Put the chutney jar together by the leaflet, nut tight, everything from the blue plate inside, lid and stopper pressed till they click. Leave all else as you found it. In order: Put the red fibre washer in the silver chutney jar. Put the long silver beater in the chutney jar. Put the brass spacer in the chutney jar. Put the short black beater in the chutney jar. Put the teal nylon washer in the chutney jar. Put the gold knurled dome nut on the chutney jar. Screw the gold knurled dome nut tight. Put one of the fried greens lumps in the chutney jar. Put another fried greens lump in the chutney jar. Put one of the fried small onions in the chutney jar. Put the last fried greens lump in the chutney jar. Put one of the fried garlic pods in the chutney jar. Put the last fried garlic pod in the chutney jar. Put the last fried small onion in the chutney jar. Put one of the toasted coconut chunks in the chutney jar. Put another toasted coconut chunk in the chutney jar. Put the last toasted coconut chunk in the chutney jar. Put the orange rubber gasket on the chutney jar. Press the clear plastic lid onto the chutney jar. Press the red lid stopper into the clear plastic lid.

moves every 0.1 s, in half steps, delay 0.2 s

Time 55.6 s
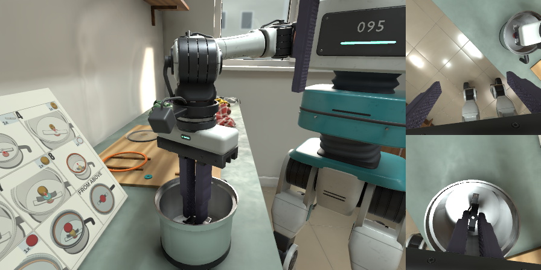C520 R499570332500600501418500557017e493499406 L548511315500600500425500566128e618463296

R500508500
R500510500
R497512500
R497510500
R497510500
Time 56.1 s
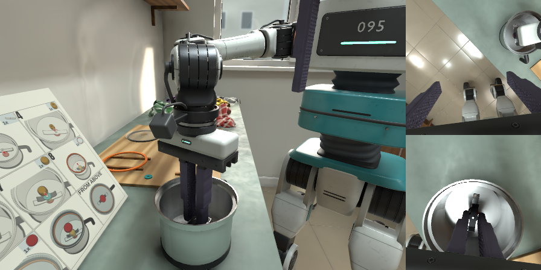C520 R500572332500600501418500557017e494500406 L548511315500600500425500566128e618463296

R497510500
R497510500
R497510500
R500500500500500500500
R497494500
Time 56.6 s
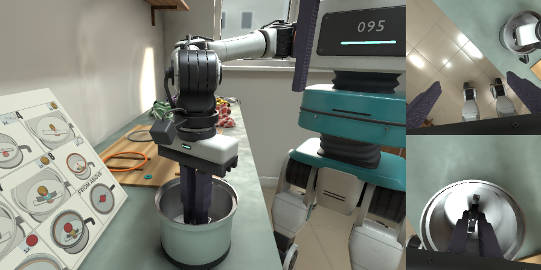C520 R500574332500600501418500557017e494501406 L548511315500600500425500566128e618463296

hold
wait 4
R497502500
R497504500499500501500
R497508500
R496508502
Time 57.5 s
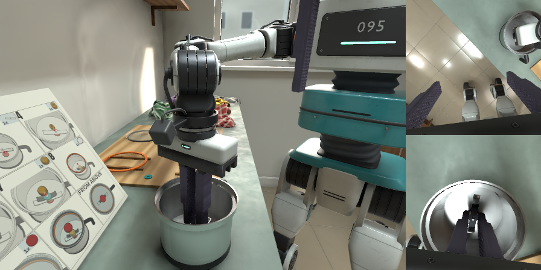C520 R500574332501600501418500557017e494501406 L548511315500600500425500566128e618463296

R497504500500500503500
hold
hold
R497502500500500500510
hold
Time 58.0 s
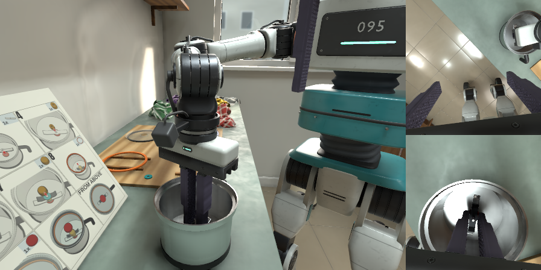C520 R500575332499600500418499557017e494501407 L548511315500600500425500566128e618463296

hold
hold
R501498501
R501488501
R500472500
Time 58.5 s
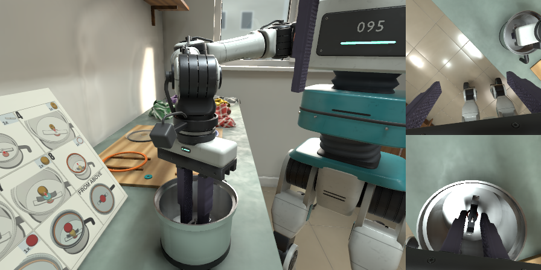C520 R499575332500600500418500557027e494502407 L548511315500600500425500566128e618463296

R501450499
R501430501
R493424510
R484432526499500499508
R468456549e478476548
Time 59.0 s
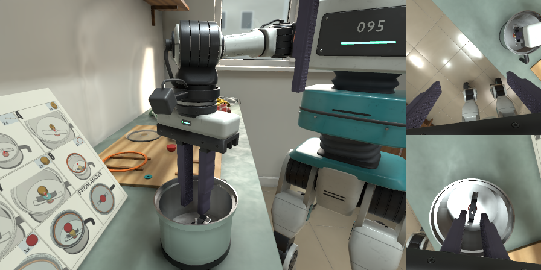C520 R499562332499600500418499557027e493497407 L548511315500600500425500566128e618463296

R453480571e474488569
R444500587e475498586
R440512594e479502596
R440524594
R441536593
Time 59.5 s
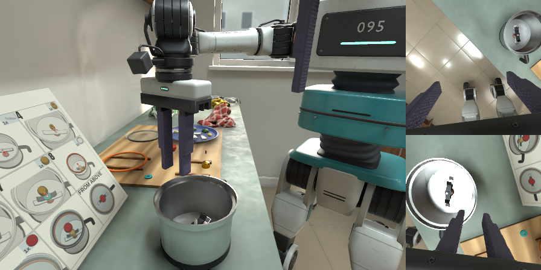C520 R487555350500600499418500557035e487492423 L548512315500600500425500566128e618463296

R441546590
R442552588
R446552581
R450548574
R464536557
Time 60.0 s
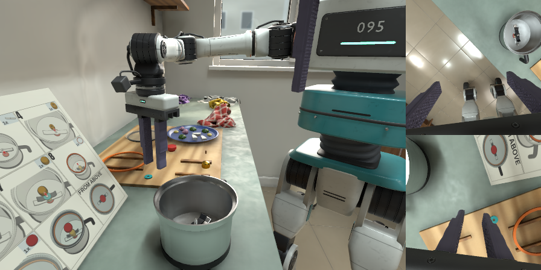C520 R471566375500600499418501557035e486496448 L548511315500600500425500566128e618463296

R477522536
R488510516
R495502506
hold
hold
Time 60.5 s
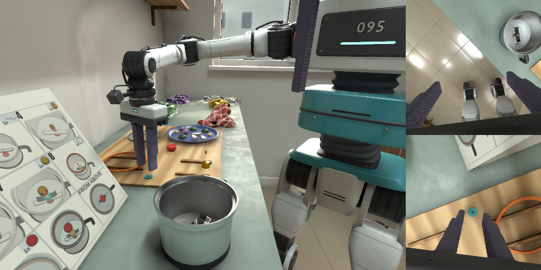C520 R464573386500600499418501557035e487497458 L548511315500600500425500566128e618463296

R501510499
R501520499503500500500e498498493
R501530499
R501532499
R501528501
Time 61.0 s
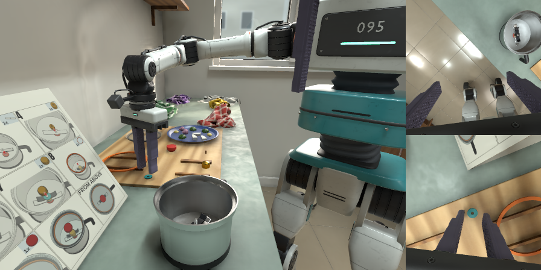C520 R464576386500600500418500557035e487497457 L548511315500600500425500566128e618463296

R500516500
R500508500
hold
R500502500500500500482
hold
hold
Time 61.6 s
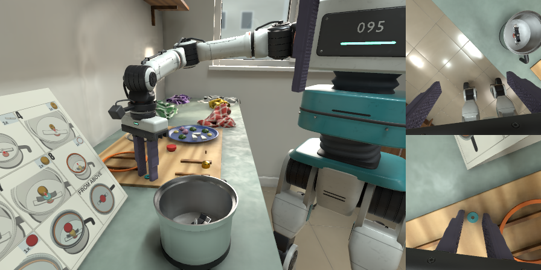C520 R464581386500600500418500557035e487499456 L548511315500600500425500566128e618463296

hold
hold
hold
hold
R499502501500500500497
R499502501500500500497
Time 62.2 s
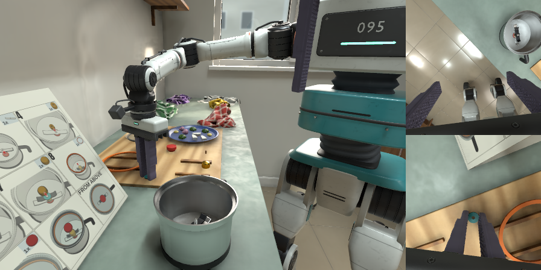C520 R464581386500600500418500557020e487499456 L548511315500600500425500566128e618463296

R500502500500500500497
hold
R500500500
R500492500
R501482499
R508464488
R516450474
R531444449
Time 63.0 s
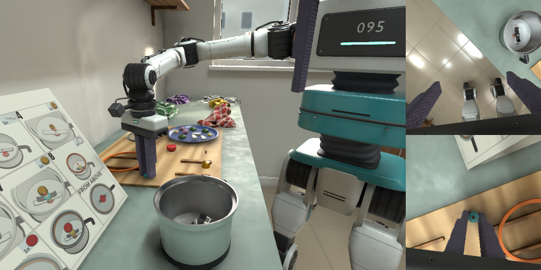C520 R464579386500600500418500557020e487498456 L548511315500600500425500566128e618463296

R546444430
R554442416
R558444412e494484418
R560448409500502500500e498478414
R562456404
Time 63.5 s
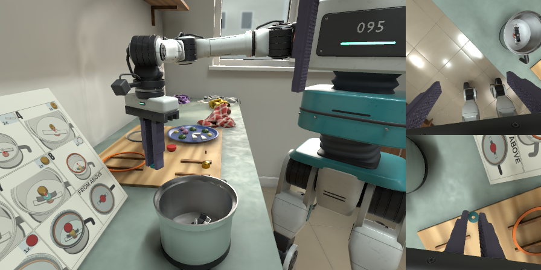C520 R474564371500600500418500557020e485496445 L548511315500600500425500566128e618463296

R563470403
R564482401
R559496407
R551510422
R535528448
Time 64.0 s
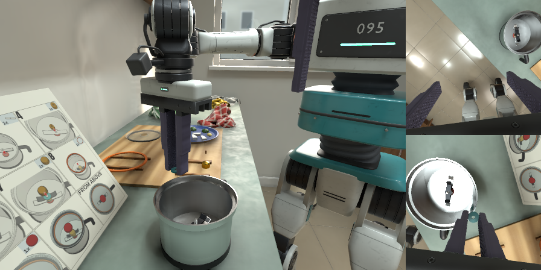C520 R491554345500600501418500558020e488492419 L548511315500600500425500566128e618463296

R517544472
R505552488
R501554496e503518500
R499540499
R499526501
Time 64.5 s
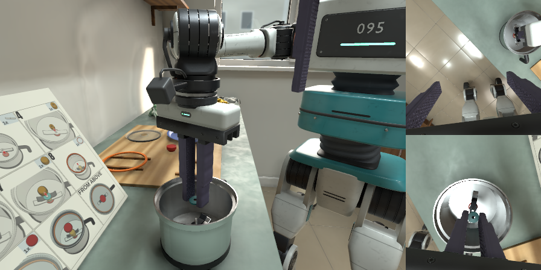C520 R500562332500600501418500558020e493497406 L548511315500600500425500566128e618463296

hold
hold
R500500500
hold
hold
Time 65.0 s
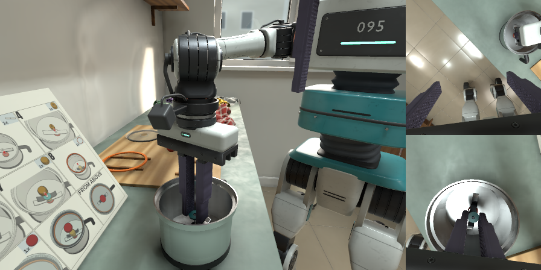C520 R499569332500600500418500558020e493499407 L548511315500600500425500566128e618463296

R500502500
R500506500
R500506500
R501506499
R501506499
R500508500
R500508500
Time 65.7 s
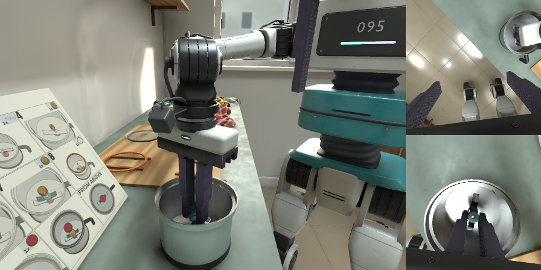C520 R499570332500600500418500558020e493500407 L548511315500600500425500566128e618463296

R500510500
R500514500
R499512499
R499508499
R499508499
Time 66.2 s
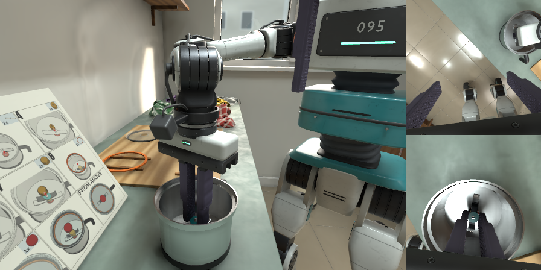C520 R500572332500600500418500558020e494501407 L548511315500600500425500566128e618463296

hold
hold
R500500500
hold
hold
hold
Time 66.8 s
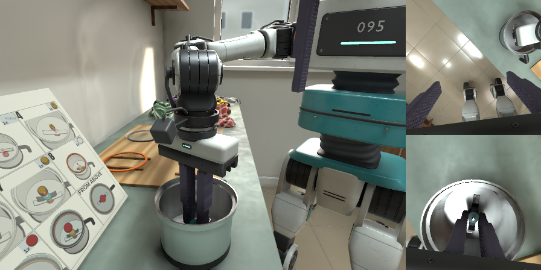C520 R500573332500600500418500558020e494501407 L548511315500600500425500566128e618463296

R499500499500500500511
hold
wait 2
R501496501
R501484501
R499466501
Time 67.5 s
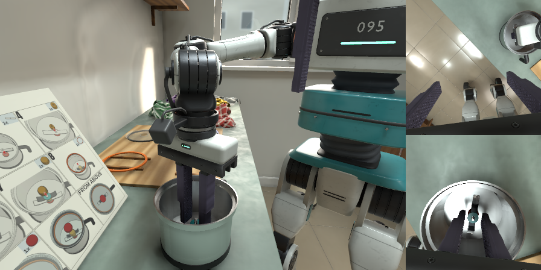C520 R499573332500600500418500558031e494501406 L548511315500600500425500566128e618463296

R499440501
R500424508500498500500
R504430528500494500500
R506450555500490500507
R505476586500484500500e470486582
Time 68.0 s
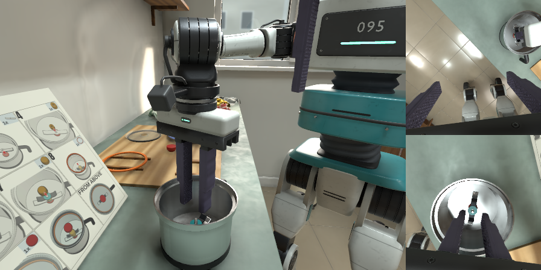C520 R499561333500600500418500557031e492496408 L548511315500600500425500566128e618463296

R507496607501478499500
R509512617501476499500
R509524620501476499500
R509536617503474497500
R510546616504474498500
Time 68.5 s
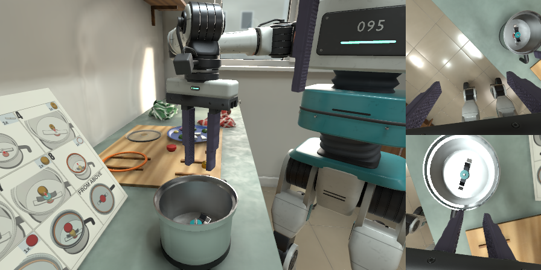C520 R501555356499600499410500543038e486494431 L548511315500600500425500566128e618463296

R508552614503476500500
R508550611501476499500
R510548604501478499500
R508542589501480499500
R504528564501486499500
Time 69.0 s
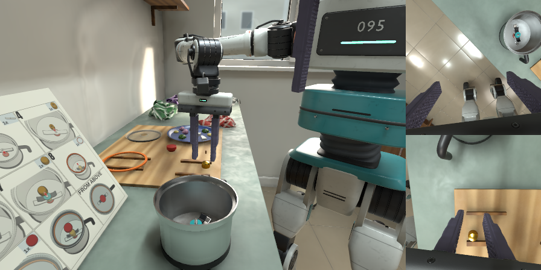C520 R503567388500600499402500520038e488496462 L548511315500600500425500566128e618463296

R503516538501492499500
R502508515
R502502504
hold
hold
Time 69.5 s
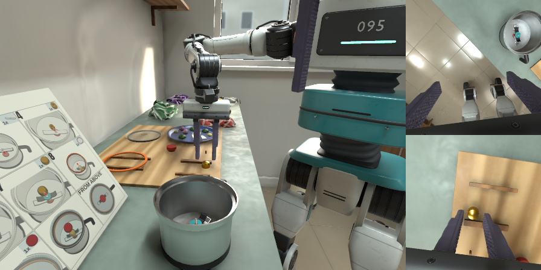C520 R505574403500600500400500509038e494494477 L548511315500600500425500566128e618463296

R499506499
R499512499500500503500
R500518500
R500522500
R500518500
